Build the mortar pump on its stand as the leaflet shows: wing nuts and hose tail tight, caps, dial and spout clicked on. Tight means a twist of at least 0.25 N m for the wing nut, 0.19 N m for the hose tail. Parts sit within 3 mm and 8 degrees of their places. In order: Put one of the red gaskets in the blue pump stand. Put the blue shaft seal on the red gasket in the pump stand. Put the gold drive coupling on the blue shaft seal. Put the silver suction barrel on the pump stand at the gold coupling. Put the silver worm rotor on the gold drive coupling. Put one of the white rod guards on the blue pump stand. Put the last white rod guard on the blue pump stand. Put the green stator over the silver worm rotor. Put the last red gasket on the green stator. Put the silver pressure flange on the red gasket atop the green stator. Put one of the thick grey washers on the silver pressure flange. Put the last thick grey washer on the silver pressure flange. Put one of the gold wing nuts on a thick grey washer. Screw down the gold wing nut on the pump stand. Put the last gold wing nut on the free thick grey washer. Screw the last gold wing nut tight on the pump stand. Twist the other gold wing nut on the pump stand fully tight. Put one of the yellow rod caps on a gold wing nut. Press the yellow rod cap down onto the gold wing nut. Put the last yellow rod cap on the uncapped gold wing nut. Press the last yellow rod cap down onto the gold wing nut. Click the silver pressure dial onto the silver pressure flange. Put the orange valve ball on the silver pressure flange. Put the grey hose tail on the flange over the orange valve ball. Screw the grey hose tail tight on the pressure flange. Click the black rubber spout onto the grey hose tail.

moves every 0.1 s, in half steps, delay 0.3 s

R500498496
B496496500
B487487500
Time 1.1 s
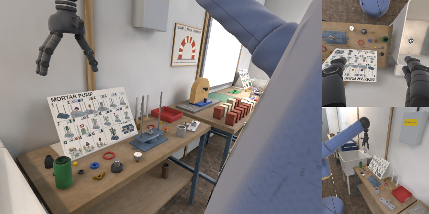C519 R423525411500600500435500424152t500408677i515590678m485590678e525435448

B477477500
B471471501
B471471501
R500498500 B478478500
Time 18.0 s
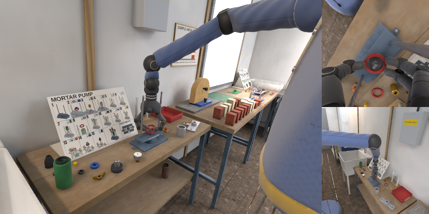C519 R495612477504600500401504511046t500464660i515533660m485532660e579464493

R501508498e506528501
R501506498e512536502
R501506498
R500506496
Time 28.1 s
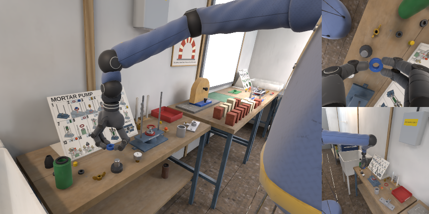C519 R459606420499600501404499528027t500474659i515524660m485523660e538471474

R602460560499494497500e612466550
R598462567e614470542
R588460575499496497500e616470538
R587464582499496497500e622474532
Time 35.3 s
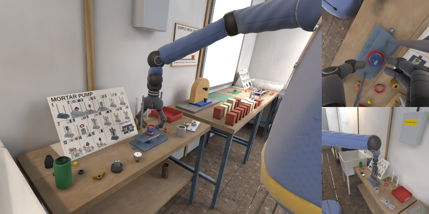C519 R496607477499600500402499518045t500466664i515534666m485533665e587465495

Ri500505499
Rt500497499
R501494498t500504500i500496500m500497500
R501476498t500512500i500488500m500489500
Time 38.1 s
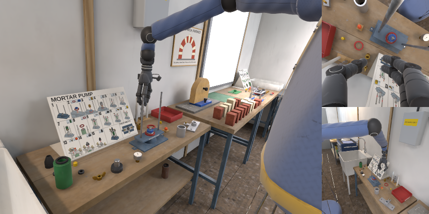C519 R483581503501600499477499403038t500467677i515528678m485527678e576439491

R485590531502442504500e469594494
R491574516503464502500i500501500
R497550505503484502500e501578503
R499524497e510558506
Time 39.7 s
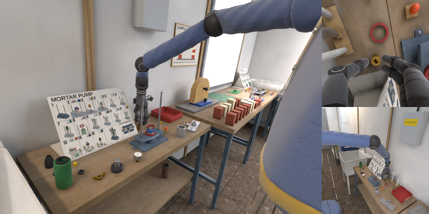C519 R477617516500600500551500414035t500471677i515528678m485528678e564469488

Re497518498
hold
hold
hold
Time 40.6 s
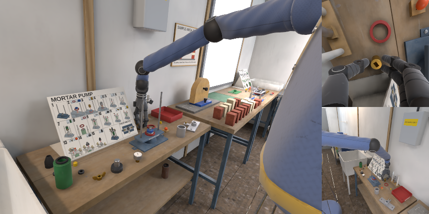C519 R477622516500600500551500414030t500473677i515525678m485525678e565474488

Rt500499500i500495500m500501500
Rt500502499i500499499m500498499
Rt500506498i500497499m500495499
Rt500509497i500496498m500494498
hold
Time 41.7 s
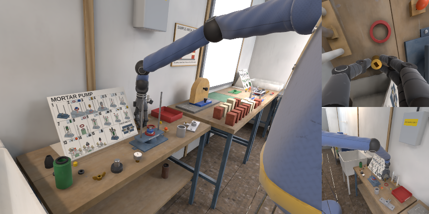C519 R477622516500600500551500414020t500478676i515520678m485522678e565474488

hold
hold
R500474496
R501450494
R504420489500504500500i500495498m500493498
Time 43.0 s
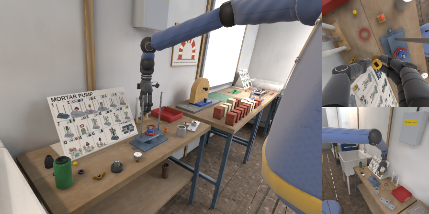C519 R485590500499600501538501407019t500479676i515519678m485522678e581455494

R527546440499516497500
R514554467
R505548487497502498500
R500528496
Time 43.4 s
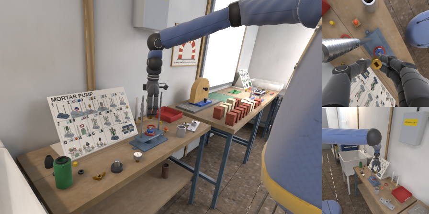C519 R494588480500600501521501402019t500479676i515520678m485522678e590454496

R502514497
R502504497
hold
hold
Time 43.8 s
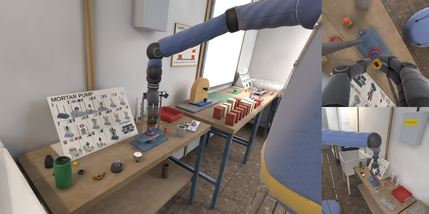C519 R495598478501600500519499402019t500479676i515520678m485522678e588460496

hold
hold
R502498501499500502500
R501500503496498502500
R501500503496498502500
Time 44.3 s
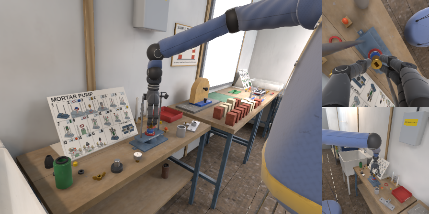C519 R495599478501600500519499402019t500479676i515520678m485522678e588461496

hold
hold
hold
R500496496
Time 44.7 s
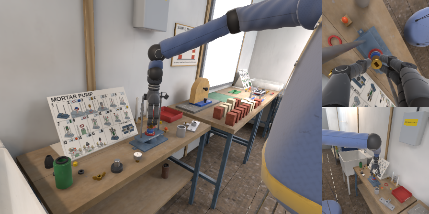C519 R495599478499600498520498402019t500479676i515520678m485522678e590461496

hold
R500500496
R500504496
R500504496
R501504498
R501506498
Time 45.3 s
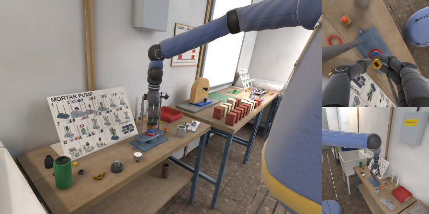C519 R495599478499600498520498402019t500479676i515520678m485522678e590462496

R499506497
R499506497
R499506497t500509497i500493497m500491497
R502504497
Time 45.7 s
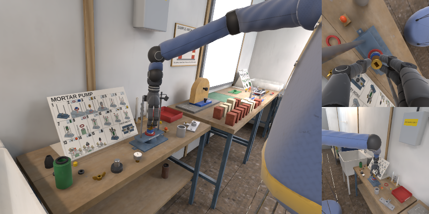C519 R495602478499600497520498402019t500479676i515520678m485522678e589463496

R502496497
hold
R499496497
hold
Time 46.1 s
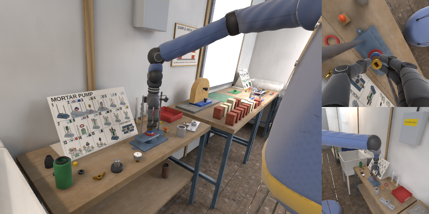C519 R495603478499600498520498402019t500479676i515519678m485522678e589464496

hold
hold
Rt500505498i500497499m500495498
Rt500501500i500499500m500499500
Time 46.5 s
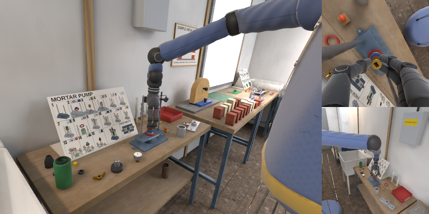C519 R495603478499600498520498402019t500479677i515519677m485522678e589464496

Rt500499500i500501500m500501500
Rt500498500i500503500m500503500
Rt500496500i500504500m500504500
Rt500495500i500505500m500504500
Ri500504500m500502500
R502498497
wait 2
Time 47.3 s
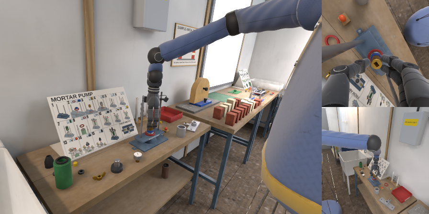C519 R495603478499600498520498402029t500474677i515524678m485526678e589464496

hold
R499474497t500493500i500507500m500507500
R500450496t500486500i500514500m500514500
R503422486
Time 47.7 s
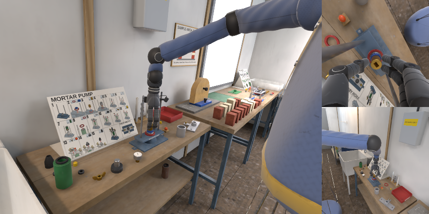C519 R496603478499600498520498402032t500472677i515526678m485527678e589464496

R508406470i500508500e513452501
R509418443
R517446418
R525476404
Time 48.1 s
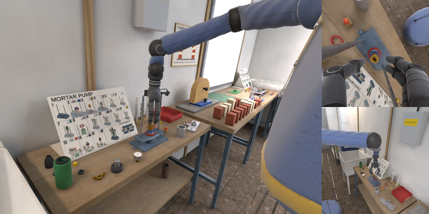C519 R496591476499600498520498402057t500459677i515539678m485539678e592459496

R536496412499498497500
R556516470e537508507
R574528535e576514511
R583532577e597514511
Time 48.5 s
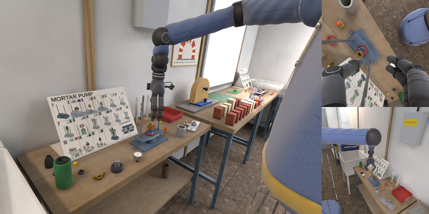C519 R500581459499600498520499402060t500458677i515540678m485541678e594453496

R582532595501500498500
R575528598
R574530600503500499500
R574530597e582514498
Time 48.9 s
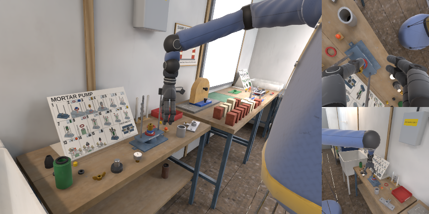C519 R516588468500600498520498402060t500458677i515540678m485541678e607455498

R575532595e569510496
R566538586503498499500e555514497
R556546571e537524496
R535546540e517524498
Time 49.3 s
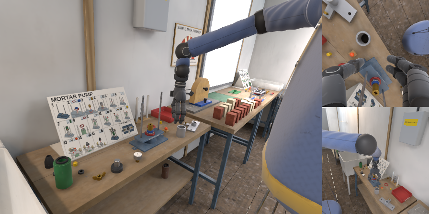C519 R532595490500600498521498402060t500458677i515540678m485541678e625458498

R514538515e500522500
R502518501e492512502
hold
R500496496
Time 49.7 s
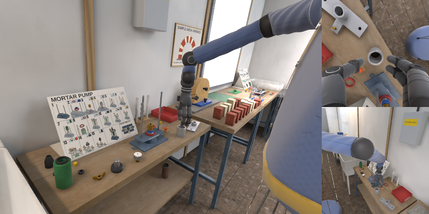C519 R543605503501600499522499402060t500458677i515540678m485541678e634462498

hold
R499500497t500499500i500501500m500501500
R499510497502502501500
R500522496503502502500
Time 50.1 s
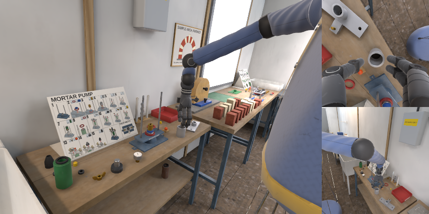C519 R543607503500600499521499402060t500458677i515540678m485541678e634463498

R500528496
R500528496
R500520496
R499510497
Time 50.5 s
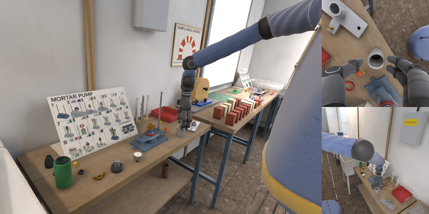C519 R543611503500600501521501402062t500457677i515541678m485541678e633464498

hold
hold
hold
Rt500505500i500495500m500495500
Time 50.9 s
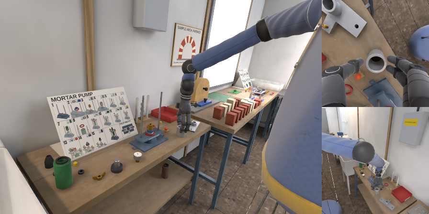C519 R542615503500600501521501402062t500457677i515541678m485542678e632467498

hold
Rt500506500i500495500m500494500
Rt500506500i500495500m500494500
Rt500506500i500495500m500494500
Rt500501499i500499500m500499499
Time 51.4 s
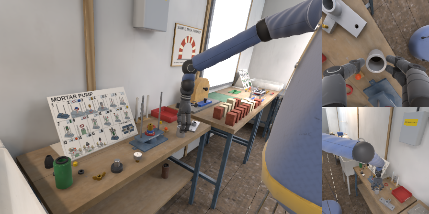C519 R542615503500600501521501402055t500461677i515538678m485538678e632467498

Rt500506498i500496499m500495498
R501498498t500512496i500492498m500491497
Rt500516495i500489497m500488497
Rt500515496
Rm500488498
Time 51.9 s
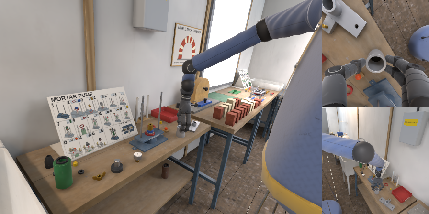C519 R543615503500600501521501402048t500464677i515535678m485535678e632467498

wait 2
R500476496
R496456491
R478440469
R460434445e475472504
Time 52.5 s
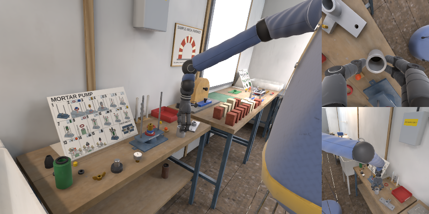C519 R543615503500600501521501402046t500466676i515534678m485534678e632467498

R442440423e451474505
R431450410498502499500
R428458404
R430460405
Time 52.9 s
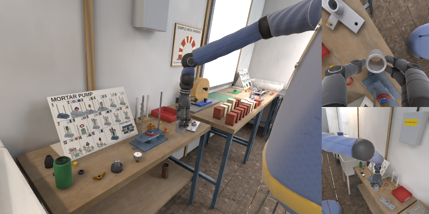C519 R538605497499600501521501402046t500466676i515534678m485534678e632462498

R430458405e416484498
R430458405498500499500e412480496
R430458405e408486492
R429458411498502499500e414490490
